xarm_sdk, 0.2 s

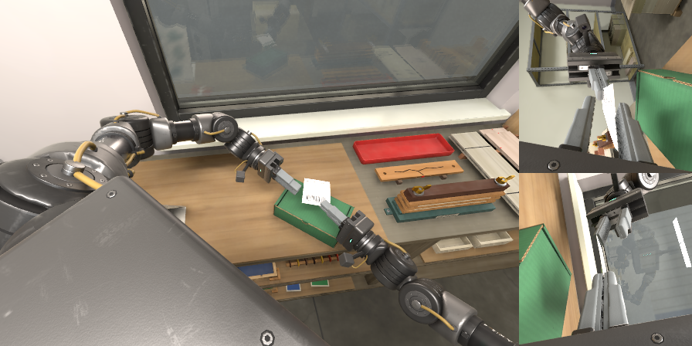R 487 113 171, 25 97 -1, 0 1 100, 0. L 475 206 187, -3 -98 -21, 22 20 -95, 24. Base. Head 38 52. Camera 110 48 743, 49 38 -78, 61 -79 0
right.set_servo_cartesian([486.9, 113.0, 171.2, 90.4, -0.1, 165.7])
right.set_gripper_position(1)
left.set_servo_cartesian([474.9, 206.0, 186.9, -102.6, 12.0, 175.7])
left.set_gripper_position(185)
base.move(0.0, 0.0, 0.0)
head.move(37.9, 51.6)

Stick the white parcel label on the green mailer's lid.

right.set_servo_cartesian([486.6, 109.8, 162.5, 92.5, -2.2, 161.6])
right.set_gripper_position(2)
left.set_servo_cartesian([501.1, 209.0, 200.5, -119.9, 26.9, 164.3])
